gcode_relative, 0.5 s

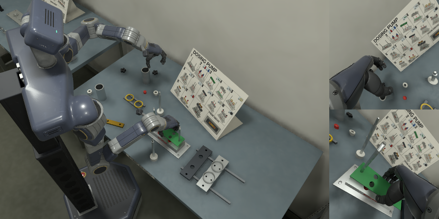R 427 -159 942, 2 -3 -100, 93 37 1, 53, tips 16 12 125, 20 80 126, 4 80 126, -12 77 121, -28 75 109. L 518 137 1114, -1 0 -100, -100 2 1, 62, tips 15 -8 125, 24 -85 125, 7 -85 125, -10 -41 66, -22 -39 59. Base. Camera 65 -837 2123, 28 54 -79, 89 -46 0

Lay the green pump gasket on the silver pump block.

T1 G91 G1 X-0.4 Y-0.2 Z-24.6 A0.0 B0.0 C0.0 S38.7
T1 M100 (thumb) -0.9 -0.6 0.2
T1 M100 (middle) 0.8 -1.1 -0.7
T2 G91 G1 X0.0 Y0.3 Z0.0 A0.0 B0.0 C0.0 S61.4
